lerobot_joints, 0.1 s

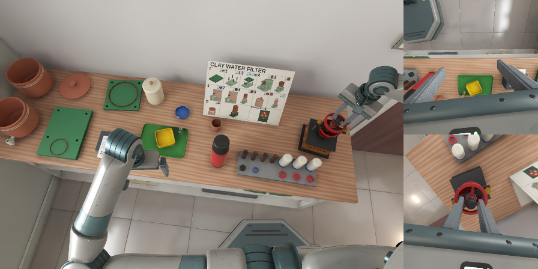R joints 94 38 -85 105 95 -96 -64, 589 -177 934, 0 0 -100, 75 66 0, 34. L joints -32 84 58 119 99 -115 27, 363 563 993, 0 0 -100, 0 100 0, 128. Torso joints 613. Base. Camera 140 375 1827, 40 0 -92, -1 -100 0
{"right_j1.pos": 94.0, "right_j2.pos": 37.6, "right_j3.pos": -85.2, "right_j4.pos": 105.0, "right_j5.pos": 94.7, "right_j6.pos": -96.0, "right_j7.pos": -63.7, "right_grip.pos": 26, "left_j1.pos": -31.8, "left_j2.pos": 84.0, "left_j3.pos": 58.4, "left_j4.pos": 119.0, "left_j5.pos": 98.8, "left_j6.pos": -115.5, "left_j7.pos": 26.7, "left_grip.pos": 100, "t1.pos": 612.6, "forward.pos": 0.0, "left.pos": 0.0, "turn_left.pos": 0.0}

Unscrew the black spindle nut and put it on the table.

{"right_j1.pos": 94.4, "right_j2.pos": 37.6, "right_j3.pos": -85.7, "right_j4.pos": 105.0, "right_j5.pos": 95.0, "right_j6.pos": -95.8, "right_j7.pos": -30.7, "right_grip.pos": 26, "left_j1.pos": -31.7, "left_j2.pos": 84.1, "left_j3.pos": 58.4, "left_j4.pos": 119.0, "left_j5.pos": 98.9, "left_j6.pos": -115.5, "left_j7.pos": 26.8, "left_grip.pos": 100, "t1.pos": 612.3, "forward.pos": 0.0, "left.pos": 0.1, "turn_left.pos": 0.0}
